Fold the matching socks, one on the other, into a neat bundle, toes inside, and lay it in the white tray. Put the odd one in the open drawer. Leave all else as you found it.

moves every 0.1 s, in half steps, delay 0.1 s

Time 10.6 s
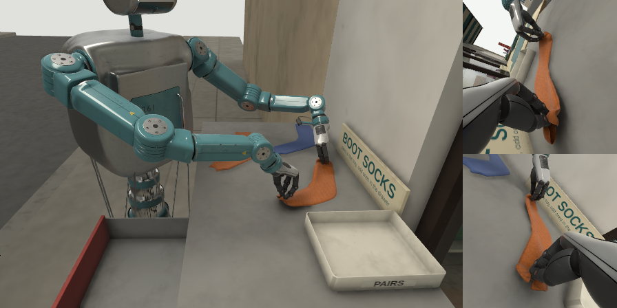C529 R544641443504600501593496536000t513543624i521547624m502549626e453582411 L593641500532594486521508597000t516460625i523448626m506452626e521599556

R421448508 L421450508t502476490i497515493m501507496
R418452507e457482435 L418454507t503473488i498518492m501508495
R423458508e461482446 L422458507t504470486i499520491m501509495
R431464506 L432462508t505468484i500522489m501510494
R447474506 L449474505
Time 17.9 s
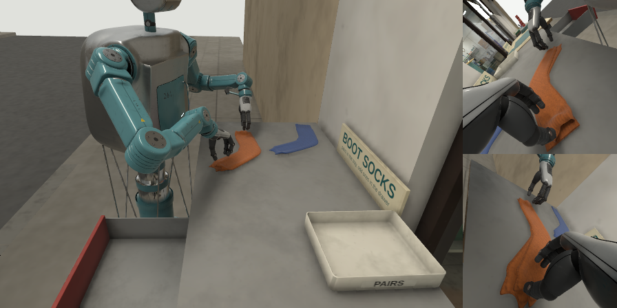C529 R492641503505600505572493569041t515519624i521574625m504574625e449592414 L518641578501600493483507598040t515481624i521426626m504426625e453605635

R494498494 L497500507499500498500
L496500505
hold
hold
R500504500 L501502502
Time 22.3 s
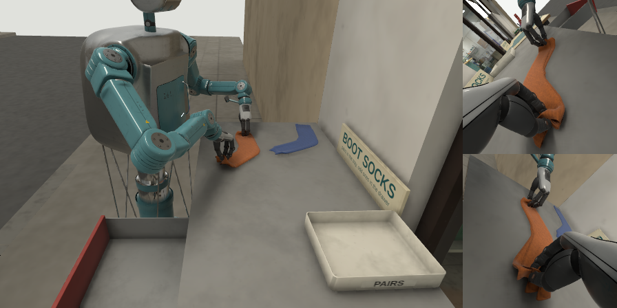C529 R496643506505600505571494570002t515536624i521553625m504553625e451594418 L518650575502600493484507598004t515465625i522446625m504447625e453608632

R544444546500486500500
R553458554500484500500
R554470559500484500500i499489496
R549484559500484500500m501495498e553474554
R543496556500482500500
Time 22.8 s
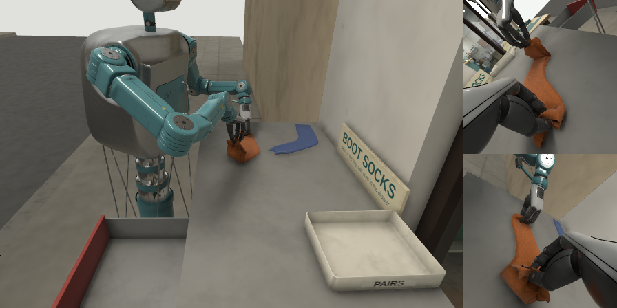C529 R509631521504600505561494579001t516537624i522553625m504553625e469585431 L518650575502600493484507598004t515465625i522447626m504446625e453608632

R536510553500482500500t501516494
R530520550502484499500i498489496
R525524546502486499500
R521522539500488500500
R515516529500490500500m500495498
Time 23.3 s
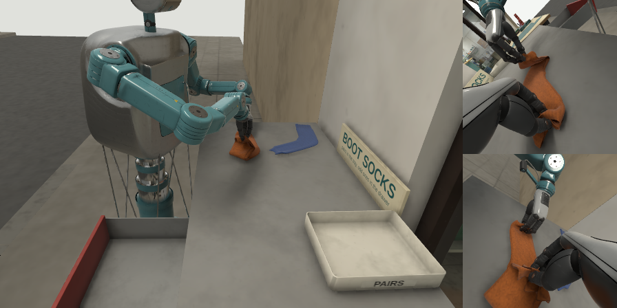C529 R516635532503600506550494587001t516537624i521553626m505552625e474584441 L518650575501600493483507598004t515465625i522447626m504446625e453608632

R510512520
R505506509500496500500i499488495
hold
Rt501517494
hold
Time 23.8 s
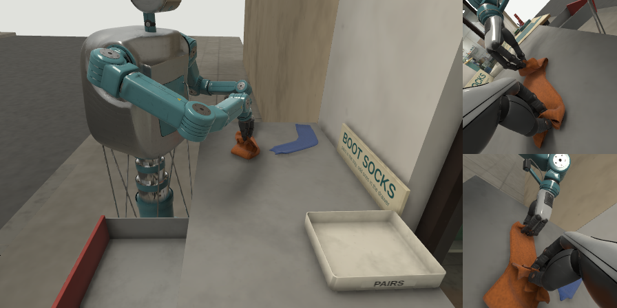C529 R518637536503600506546494589001t516536624i520553626m504552625e476584447 L518650575501600493484507598004t515465625i522447626m504446625e453608632

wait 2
R502500503t501512496i500493497m500500499 Lt500493498i499504499m500501500
R504500507t499492501i501513502m499518503 Lt501488496i499507497m500503499
R503500510t499469501i501533502m499537502 Lt501483494i499511496m500505498
R505498509t499461500i500537500m500540500 Lt502482494i499511495
R504496507t500468499i500527499
R504492507i500516497m501513497
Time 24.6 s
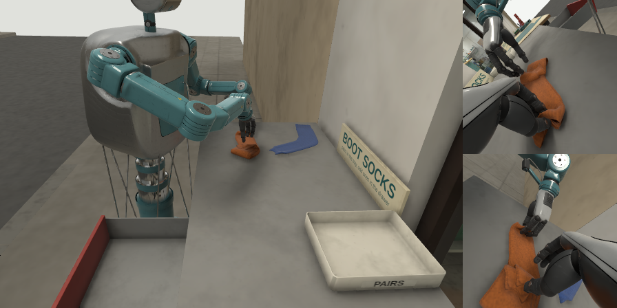C529 R519637537502600506546494589054t515513626i521580628m504583628e477584448 L518650575501600493484507598001t515464625i521447626m504448624e453608632

R503478505m500505499
R500466500 Li499512496
R495464484502502499500i500502500
R487470466
R481482448502502499500e484490442 Lm501504498
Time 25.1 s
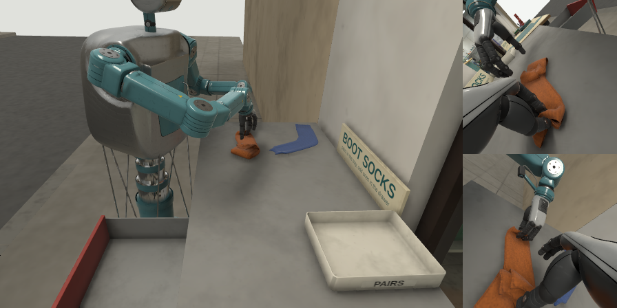C529 R519631537503600506546493588085t515497624i521596625m504597625e477582447 L518650575501600493484507598001t515463625i522447626m504448624e453608632

R478492439503502498500e475494434 L499500498i498512495
R477498434503502498500 L501472486500504500500
R475500434503502501500 L502442468498508501500
R475500434503502501500 L506430452498510501500t502482494
R475502434503504498500 L506436440497512502500
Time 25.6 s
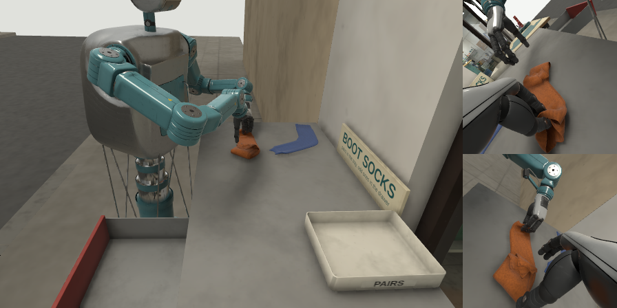C529 R513628522505600508548490587085t515497624i521596625m504597625e471581431 L518644572501600493486507599000t515463625i520448626m505449624e456607632

R476502435 L508448430496516500500
R477500434502502499500 L507462421496520500500m500504499
R477498434503502498500 L504474416495522499500e565520452
R475500434504504500500 L500484414493522500500e557524443
R475502434 L493500414492524502500e546524440
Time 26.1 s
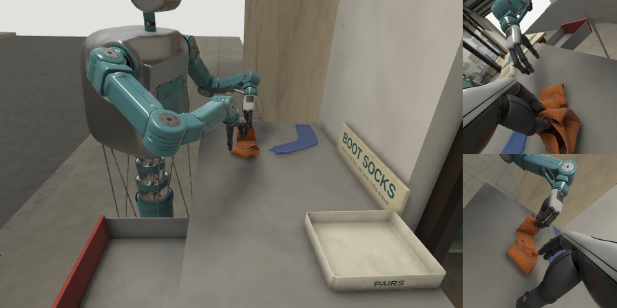C529 R507628505507599511550487586085t515497624i521596625m504597625e458580415 L520632553500599490501510599000t515463625i520447626m504449624e472608626

R475500434502502499500 L488516417494526501500i500513495e534522440
R475502434503502498500 L484532426493524500500
R476502435503504498500 L483540436493522500500
R479500441 L487542454496516500500t501482493m500504498
R481498448502502499500 L493538472498510501500
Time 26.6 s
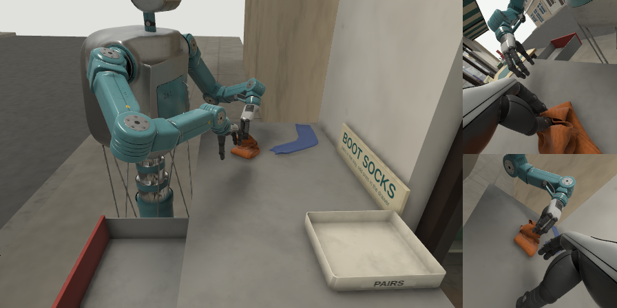C529 R500628486509599514552483584085t515497624i521596625m504597625e440576401 L516638532496599484524516596000t516463625i523448626m504449625e480615610

R486500462e466480478 L495528484498506501500
R490500476 L498518492
R497500488 L498510497
hold
hold
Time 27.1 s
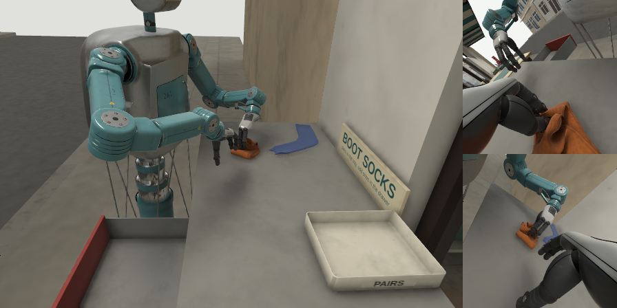C529 R497628479510598515553482583085t515497624i521596625m504597625e435573398 L515644529494599484527517595000t516463625i523448626m504450624e480616608

R498500501
hold
Lt500485495i498509496m500501499
L501500497t500499498i498496499m500490501
L500500496t499515500i500481500m500478501
L499500494t499521500i499479500m500481501
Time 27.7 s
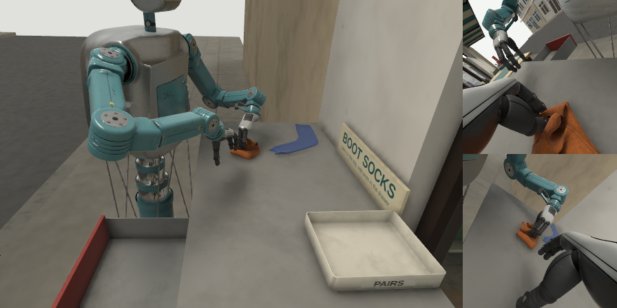C529 R497628479510598514553483583085t515497624i521596625m504597625e435573398 L515644528495599484527517595003t516463624i522445626m504445625e480616608

L497500490t499521500i499482499m500482500
L496500481t500511500i499490499m500491500
L494500474t500503500
L492500470
L491498468
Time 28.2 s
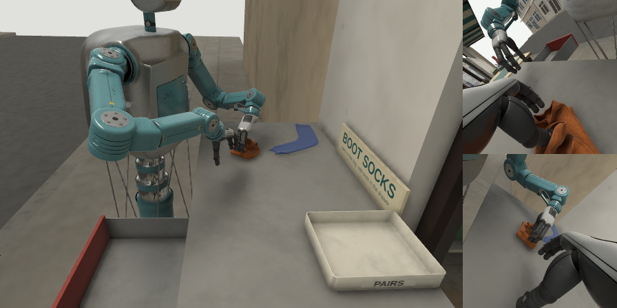C529 R497628479510598515553483583085t515497624i521596625m504597625e435573398 L514644524494599484527517595045t515484624i521424625m504424625e480617605

L490494464
L489486462
L489476462
L495462473
L506446487500498500500
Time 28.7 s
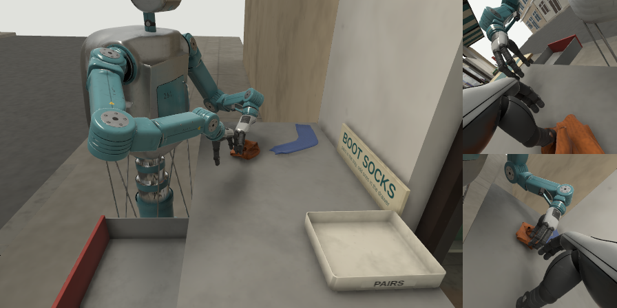C529 R497628479510598515553483583085t515497624i521596625m504597625e435573398 L511639514495599484527517595045t515483625i521423625m504423625e483618598

L528446511500486500500
L556466536503466501500e506492515
L579486555507452503500
L591496562507448503500
R507500516502500499500 L594498565505446501500
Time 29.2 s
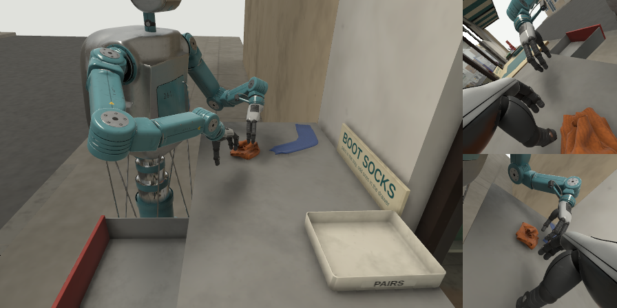C529 R497628479510598515553483583085t515497624i521596625m504597625e435573398 L527631523498599486498514599045t515483625i521423625m504423625e486615601

R519496547503496498500 L594498565505446501500
R527494572503494498500 L595498567508446502500
R532494581504494500500 L597498566507448500500
R530494582504494500500 L597498566507448500500e514490501
R529494580503494498500 L594498565507448500500
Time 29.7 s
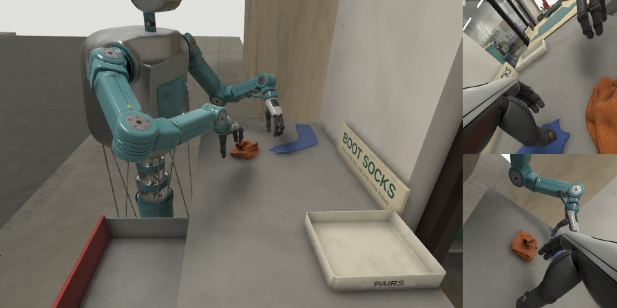C529 R503627496509598518549479585085t515497624i521596625m504597625e449579407 L552630541501600492452508587045t515483625i521423625m504423625e489612605

R529496580504494495500 L593500563507446500500
R531502579505494497500 L590502561507446500500
R531508579505494497500e552516560 L587506556505450501500
R531516579 L584512552505458501500
R527524572 L580522548504472500500
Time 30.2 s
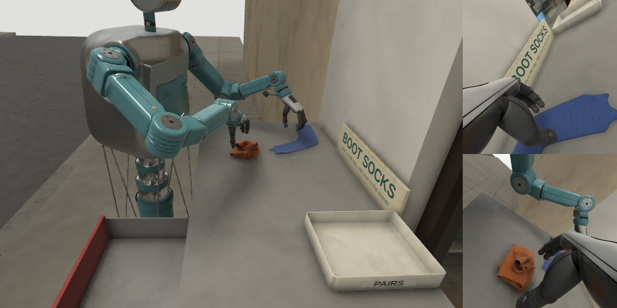C529 R511628515510597522544476587085t515497624i521596625m504597625e460583418 L573631555501600497421503561045t515483625i521423625m504423625e494609603

R522534561 L576536541
R515534545 L562542530502498499500
R511526531 L545534520
R506514518 L525522511
R502506508
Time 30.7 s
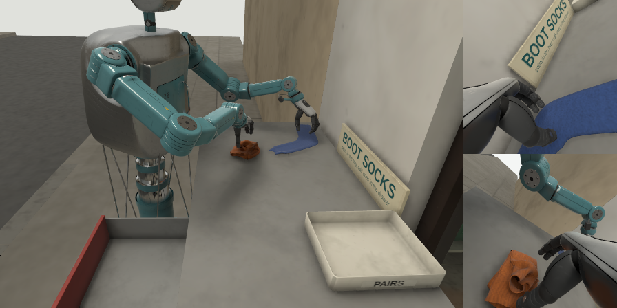C529 R516635528511597522544476586085t515497624i521596625m504597625e467589433 L589640564501600499416502554045t515483625i521423625m504423625e502604599

hold
hold
R499500498
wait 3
R499500498
hold
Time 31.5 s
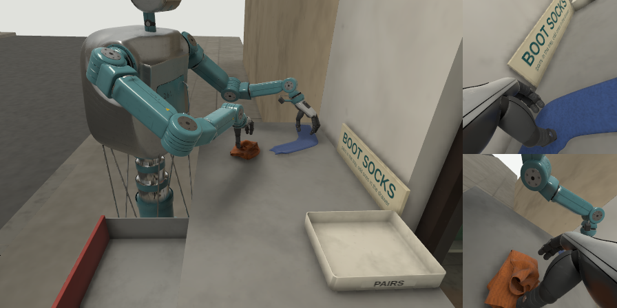C529 R515635528511597522544475586085t515497624i521596625m504597625e467589433 L589640564502600499416502554045t515483625i521423625m504423625e502604599

hold
hold
R501526502498498501500t500495500i500506500m500506500 L499522505500496500500
R501550506498496501500 L494544510500494500500
R501556506t500496500 L494550510500494500500
R500546504 L497538507
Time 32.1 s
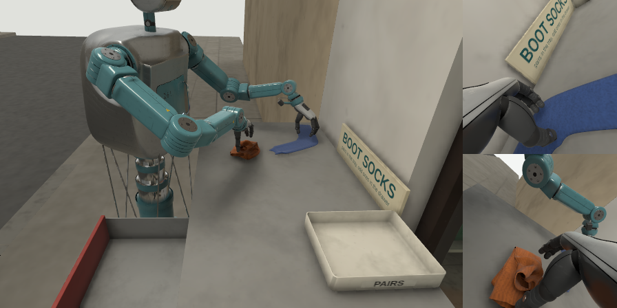C529 R516642528510597521543476587095t515492624i521602625m504602625e467591435 L588646565501600499414502552045t515483625i521423625m504423625e499606599

R500534500 L500526500
R500522500 L500520500
R500512500 L500512500
hold
hold
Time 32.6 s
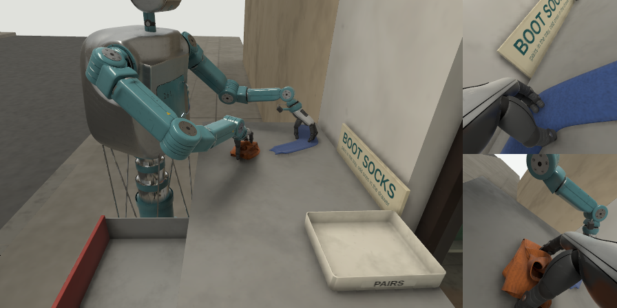C529 R516648529510597522542476587096t515492624i521602625m504602625e466594436 L588651565502600499414502551045t515483625i521423625m504424625e499606598

hold
Rt501503500i500499500m500497500 Lt500496500i500502501m500503500
R501502497t500508500i500493500m500492500 L502506499t500493500i500504500m500505500
R499502494t500512500i500489500m500488500 L503506498i500505500
R499504494t500513500i500489500m500488500 L505508497t500494500i500506500m500505500
R497504495t500512500i500489500m500488500 L505508497t500495500m500505500
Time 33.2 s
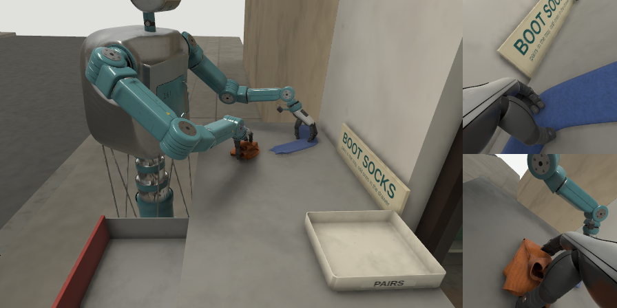C529 R515648528510597521542477587079t515500624i521593626m504593625e466594435 L589651565502600499414502551037t515479625i521427625m504428625e500606598

R497504495t500513500i500489500m500488500 L507508496t500494500i500505500m500505500
R499504494t500514500i500490500m500488500 L507508496t500494500i500506500m500505500
R499506494t500512500i500489500m500488500 L505508497t500493499i500505500m500505500
R499506494t500510500i500488500m500488500 L504508495t500492499i500505500m500505500
R499506494t500509500i500488500m500488500 L504508495i500506500m500505500
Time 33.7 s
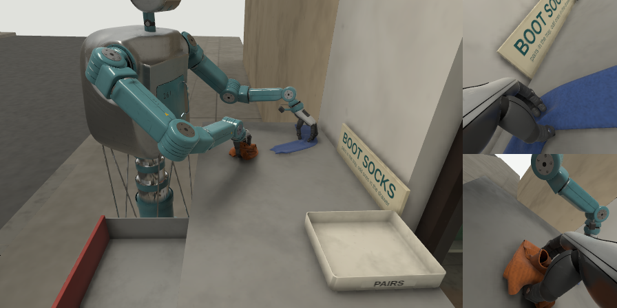C529 R514649527510597521542476587048t515516624i521580626m504578625e465594434 L590650564502600499414502551027t515476625i521434626m504435625e501605597

R499508494t500509500i500487500m500487500 L505508497t500495500i500505500m500505500
R497508495t500510500i500486500m500487500 L505508497t500496500i500505500m500505500
R496508493t501510500m500494499 L505510497t500496500i500505500m500505500
R498512492t501511500i500491499m500500499 L505510497t500495500i500505500m500504500
R498512492t502511497i499488496m500493497 L503510498t500495500i500505500m500504500
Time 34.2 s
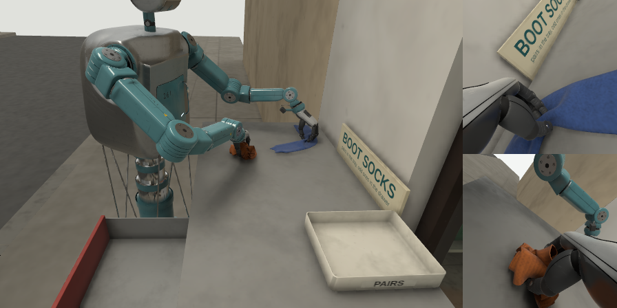C529 R514649526511597522542475587022t514528625i522564627m504564626e464594433 L592651563502600498414503551010t515468625i521443625m504443625e502604595

R500512496t503522492i498480493m501487496 L503510498t500494500i500505500m500504500
R500512500t504530487i498474489m501483495 L504510495t500494500i500505500m500504501
R502512503i499476490 Lt500493499i500506499m500505500
R502512503t504527489 Lt500492499i500505499m500505500
R502510503i498478491 Lt500493499i500502500m500501500
